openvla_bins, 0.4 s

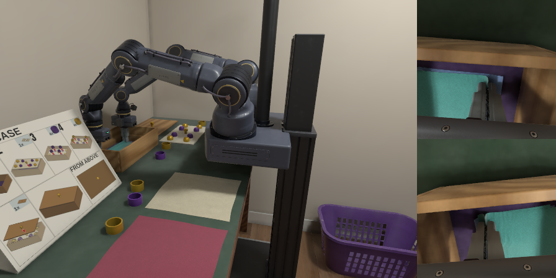R -410 2 1340, -2 95 31, 97 10 -23, 2. L -463 70 1135, -2 95 32, -97 -9 23, 2. Base. Camera 464, 2 -95 -32

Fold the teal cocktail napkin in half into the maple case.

125 128 129 128 128 128 0 125 129 129 128 128 128 0 128 128 128
